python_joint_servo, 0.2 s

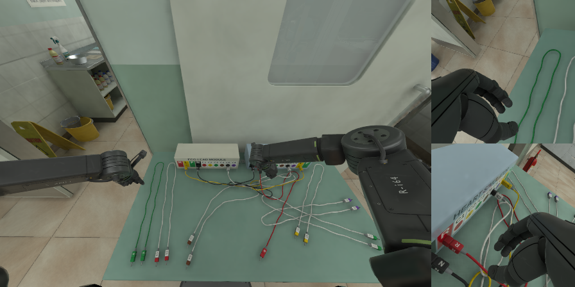R joints 88 31 -127 89 -115 75 -17, 532 -235 92, 17 14 -98, 2 -99 -13, 19, tips 12 23 105, 20 55 105, 5 55 106, -8 34 55, -18 33 49. L joints 104 69 -130 124 -127 70 -50, 433 310 173, 1 -30 -95, -48 -84 26, 19, tips 12 -23 104, 20 -55 105, 5 -55 106, -8 -34 55, -18 -33 50. Torso joints 803. Base. Camera 135 1 695, 70 0 -71, 1 -100 0
right.servo_j([1.538, 0.535, -2.216, 1.562, -2.000, 1.312, -0.289])
right.gripper.move(0.019)
right.move_thumb(0.012, 0.023, 0.105)
right.move_index(0.020, 0.055, 0.105)
right.move_middle(0.005, 0.055, 0.106)
right.move_ring(-0.008, 0.034, 0.055)
right.move_little(-0.018, 0.033, 0.049)
left.servo_j([1.813, 1.196, -2.277, 2.165, -2.210, 1.219, -0.867])
left.gripper.move(0.019)
left.move_thumb(0.012, -0.023, 0.104)
left.move_index(0.020, -0.055, 0.105)
left.move_middle(0.005, -0.055, 0.106)
left.move_ring(-0.008, -0.034, 0.055)
left.move_little(-0.018, -0.033, 0.050)
torso.move(0.803)
base.move(0.000, 0.000, 0.000)

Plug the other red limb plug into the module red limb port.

right.servo_j([1.564, 0.547, -2.238, 1.616, -1.989, 1.321, -0.261])
right.gripper.move(0.020)
right.move_thumb(0.012, 0.023, 0.104)
right.move_middle(0.006, 0.056, 0.106)
left.servo_j([1.809, 1.193, -2.278, 2.162, -2.213, 1.217, -0.864])
left.move_thumb(0.012, -0.024, 0.104)
torso.move(0.804)
